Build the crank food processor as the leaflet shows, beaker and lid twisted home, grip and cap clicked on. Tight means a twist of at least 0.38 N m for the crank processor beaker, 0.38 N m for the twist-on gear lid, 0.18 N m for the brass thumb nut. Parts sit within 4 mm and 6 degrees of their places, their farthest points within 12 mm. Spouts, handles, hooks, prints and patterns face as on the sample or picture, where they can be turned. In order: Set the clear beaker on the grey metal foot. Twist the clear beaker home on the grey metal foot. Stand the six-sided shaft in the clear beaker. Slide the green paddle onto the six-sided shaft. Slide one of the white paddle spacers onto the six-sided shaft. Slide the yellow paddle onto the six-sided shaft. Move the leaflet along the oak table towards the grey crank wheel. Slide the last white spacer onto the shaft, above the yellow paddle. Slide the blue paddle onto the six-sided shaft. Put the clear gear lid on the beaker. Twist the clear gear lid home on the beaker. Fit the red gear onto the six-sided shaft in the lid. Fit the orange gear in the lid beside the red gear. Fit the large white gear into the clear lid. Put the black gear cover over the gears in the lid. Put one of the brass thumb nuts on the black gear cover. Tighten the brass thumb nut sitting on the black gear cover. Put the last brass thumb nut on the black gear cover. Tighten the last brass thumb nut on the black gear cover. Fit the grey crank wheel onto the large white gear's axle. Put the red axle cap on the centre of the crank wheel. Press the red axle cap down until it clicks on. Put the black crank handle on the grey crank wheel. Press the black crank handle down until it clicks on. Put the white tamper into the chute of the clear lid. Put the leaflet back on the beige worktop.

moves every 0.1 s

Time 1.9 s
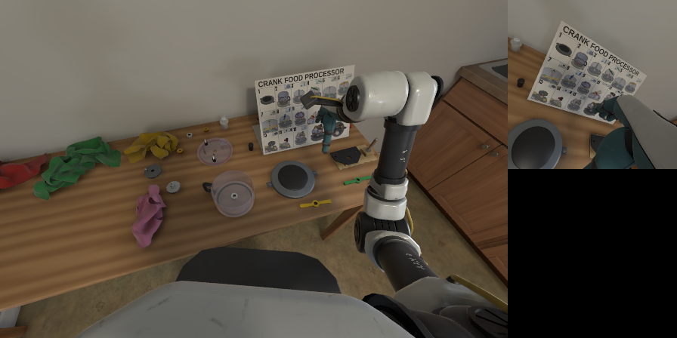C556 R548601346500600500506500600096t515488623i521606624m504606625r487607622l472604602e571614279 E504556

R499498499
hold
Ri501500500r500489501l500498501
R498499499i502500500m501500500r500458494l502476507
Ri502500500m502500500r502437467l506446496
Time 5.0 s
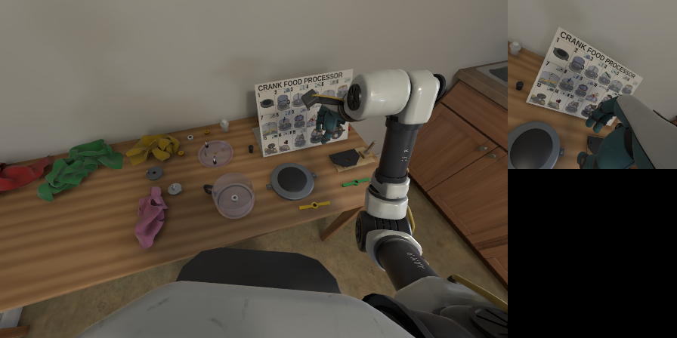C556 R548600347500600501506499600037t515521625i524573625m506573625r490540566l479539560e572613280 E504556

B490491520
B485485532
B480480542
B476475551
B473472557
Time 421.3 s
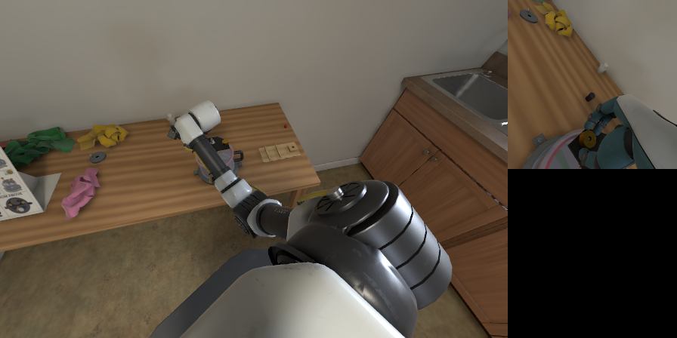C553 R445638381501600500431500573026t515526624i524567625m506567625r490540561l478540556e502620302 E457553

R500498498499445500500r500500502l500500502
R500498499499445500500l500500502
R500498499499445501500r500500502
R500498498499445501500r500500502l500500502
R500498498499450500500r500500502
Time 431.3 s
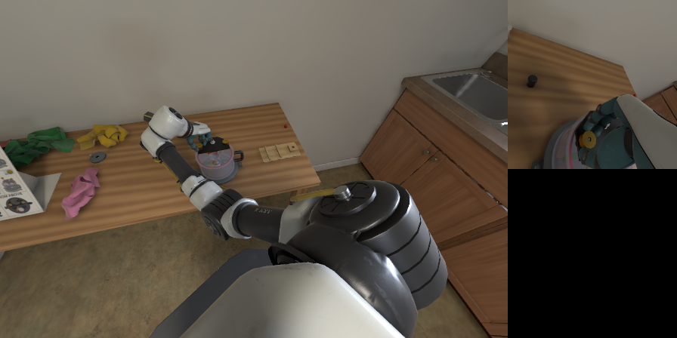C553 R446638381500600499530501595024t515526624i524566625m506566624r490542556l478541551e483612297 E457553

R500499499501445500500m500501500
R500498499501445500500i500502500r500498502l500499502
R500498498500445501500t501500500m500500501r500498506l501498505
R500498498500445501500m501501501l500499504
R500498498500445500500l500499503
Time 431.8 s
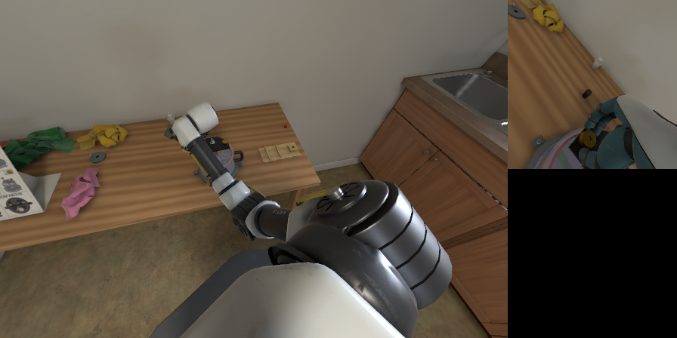C553 R446638381500600500438500579026t515526624i524568625m506567625r490540561l478540555e499620300 E457553

R500498498500445500500r500500502l500500502
R499498498500445501500r500500502
R499498499499445501500r500500502l501500502
R500498499499445500500r500500502
R500497499499445500500r500500502l500500502
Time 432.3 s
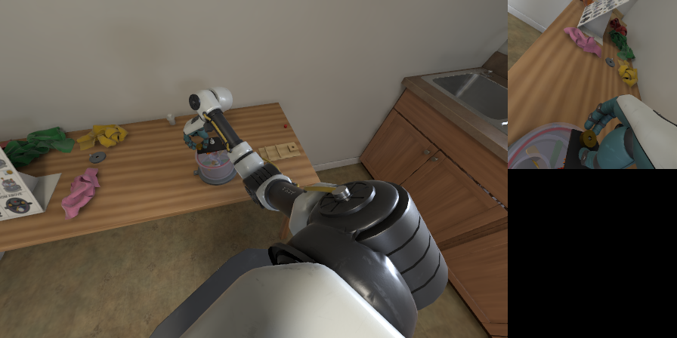C553 R445639381501600500400501493026t515526624i524568625m506567625r490540564l479539558e507611317 E457553

R500497498499450501500r500500502l500500502
R500497498500459501500
R501498498500467500500
R501498498500471500500
R500497498500478500500
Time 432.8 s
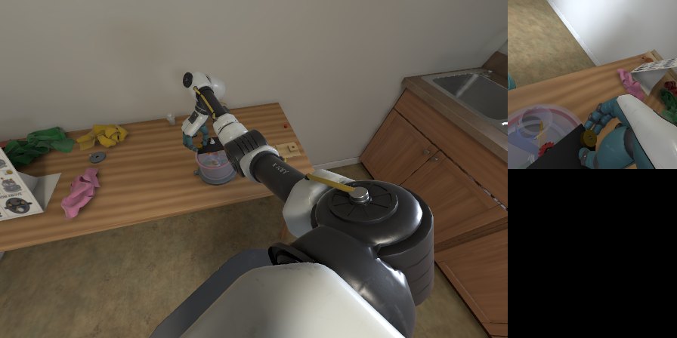C553 R445638381500600500425500434026t515526624i524568625m506567625r490540566l478539560e496591328 E457553

hold
hold
hold
hold
Rt500501500i499498500m500498500
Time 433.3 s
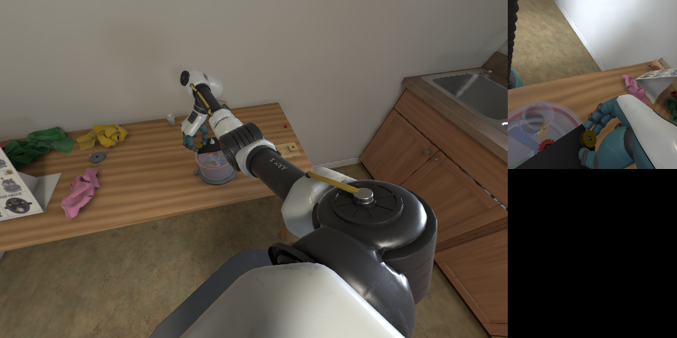C553 R445638381500600500428500430026t515526624i524568625m506567625r490540566l478539560e493586329 E457553

R501499497500502500500t500505500i500495500m500495500
R501499497500503500500t500505500i500495500m500495500
R501498497500505500500t500505500i500494500m500497500
R501498498500508500500t500501500i500499500
R501499499501518500500t501507498i499497499m500496498r500500499l500500499
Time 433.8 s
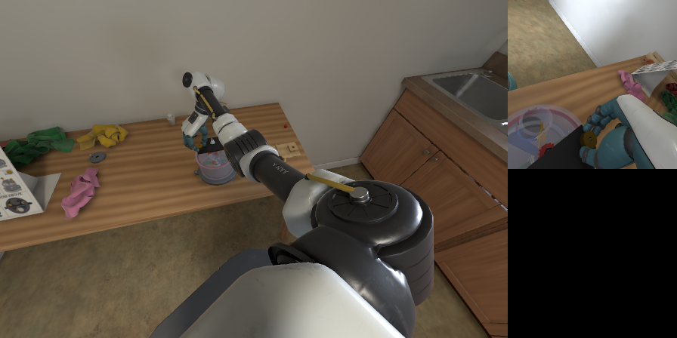C553 R446638381500600500421500438020t514529625i524564626m507564626r490540566l478539560e496591328 E457553

R500499499501528500500t502512496i499495498m500494497r500500497l501500497
R500498498500535500500t502514496i498492498m499492497
R500498498500543500500i498492497r500500497l501501497
R500498498500549500500t502509498i499494498m500495498r500500497l501500497
R500498498500552501500r500500497l500500498
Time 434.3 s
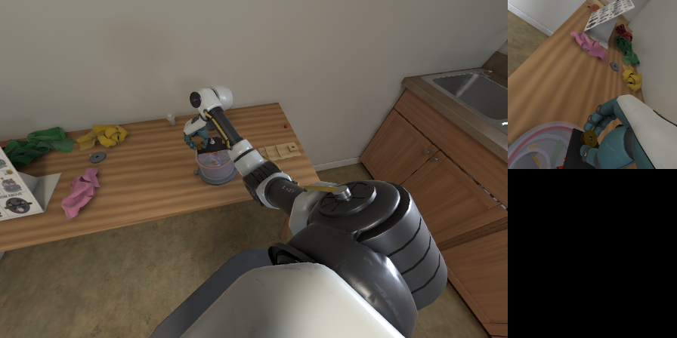C553 R445639381500600500400500506018t515531624i524564625m506563625r490540561l479539555e507610318 E457553

R500498499500554501500t502510497m500494498r500500497l500500498
R500498498500554500500t502512497i498493498r500500497l500500498
R500498498500554500500t502513496i498492498m500493497l500501498
R500498499500554499500t501513496m500493497r500501498l500501498
R500498499500554499500
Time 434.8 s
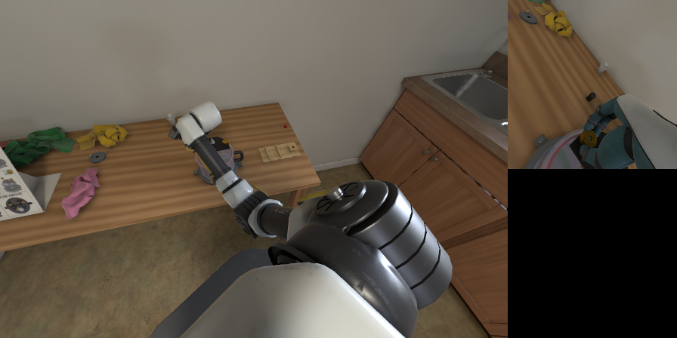C553 R445639381499600499447500585018t515531624i524564626m506563625r491541558l479540552e501620301 E457553

R500498499500553499500l500501499
R500498499501554499500t501511497i499493498m500494498r499501499l500501499
R501498499501554499500t502512497
R501498499500554499500t501509497i499494498m500496498r499501499
R501498499500554499500r500501499
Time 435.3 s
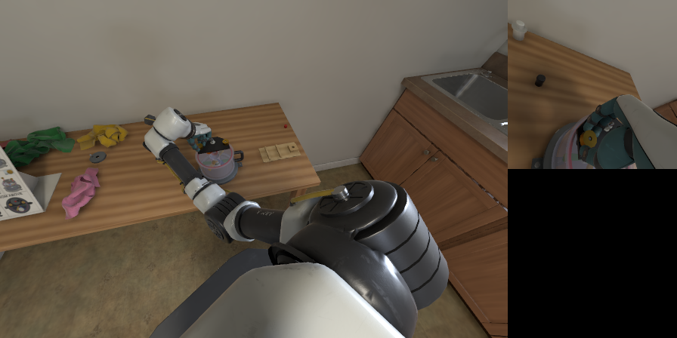C553 R446639381499600499538501592018t515530624i524563625m507563625r490542556l478542551e485614296 E457553

R500498499500552499500t501510497m499495498
R501497499501548500500t501512497
R501497499501544500500t502514496i499494498m500494498r500501500
R501497499500535500500t502512497m500495499
R501497499500519500500t502511498i499495499m500496499
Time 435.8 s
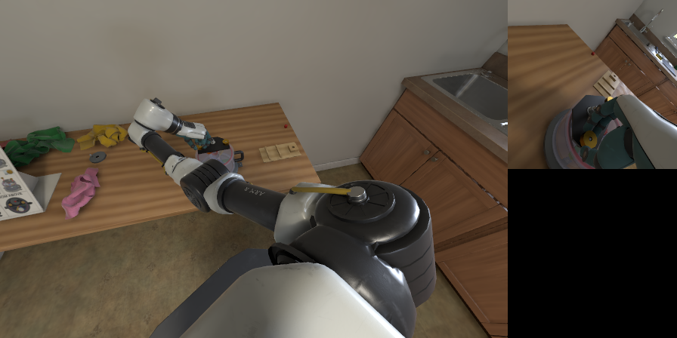C553 R446639381500600500591500542018t514530624i524563625m506562625r490543556l478542551e474595307 E457553

Rt502512497
Rt503514496i498494499m500495498
Rt503515496i498494498
R501498498500498500500t502512497i499495498m500496498
R501498499500485500500t500505499i500498499m500498499
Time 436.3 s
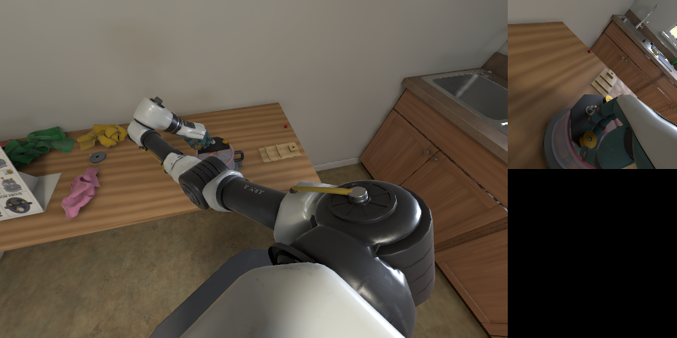C553 R446639381500600500590500543018t515529624i524563625m506562625r490543556l478542551e473593308 E457553

R501498499500469500500t500499500i501501500m500501500
R501498498500458501500t499497500i500503500m500503500
R500498498500451500500t499496500i500504500m500505500
R500499498501445500500
R500499499501442500500t500499500i500502500r500500501l500500501
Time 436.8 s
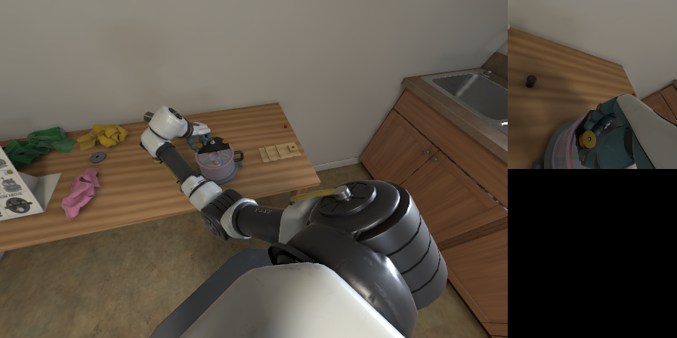C553 R446639381500600500531501595027t514525625i524567625m506567625r490543556l478542551e483612297 E457553

R500498499501441500500t500501500r500498503l500499504
R500498499501441500500r500497504l500499503
R500498498501447500500r500497504l501498505
R500498498500467500500t501500500r500499506l500500503
R499498498500487500500l500500503
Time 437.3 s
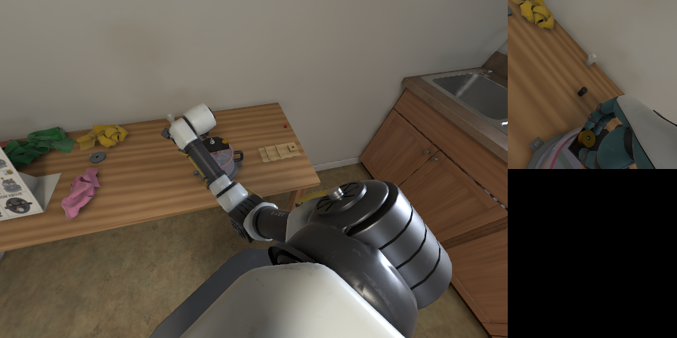C553 R446638381500600500452500588027t515526625i524567625m506567625r490540563l478540557e497620298 E457553

Rl500500502
Rr500500502
Rt500502500i500499500m500499500l501499502
Rt500506500i500495500m500495500
R501499499500502500500
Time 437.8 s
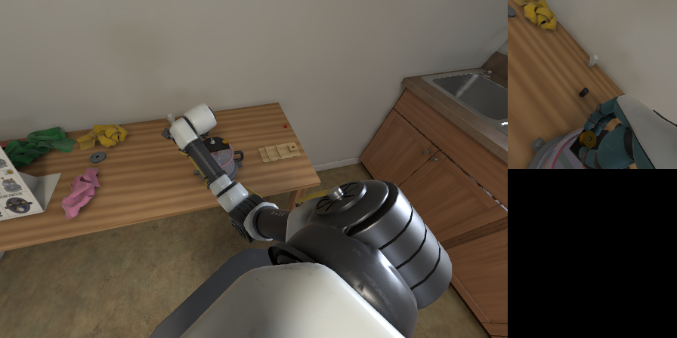C553 R446638381500600500452500588021t515529625i524565625m506564625r490540566l479539559e498620298 E457553

R500499499500504500500t500506500i500495500m500495500
R500499499500506500500t500500499i499500500m500495500
R500499498499519500500t500505498i499498499m500498499
R500499498499538500500t501512497i499495499m500497498r500501498l500500498
R499499498500551500500t501517496i499492498m500495497r500500497
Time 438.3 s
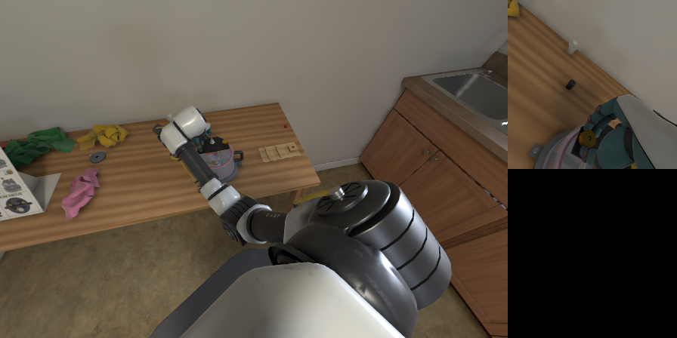C553 R446639381500600499488501599018t514530624i524564626m506562625r490540565l479539558e493619296 E457553

R499498498501555500500m500494497r500500497l501500497
R499498499500556499500t503515496r500500497
R499498500500556499500t505515495m499493497r500500497l501501497
R500498500500553499500r500500497
R500498500501547500500r500500497l500500498
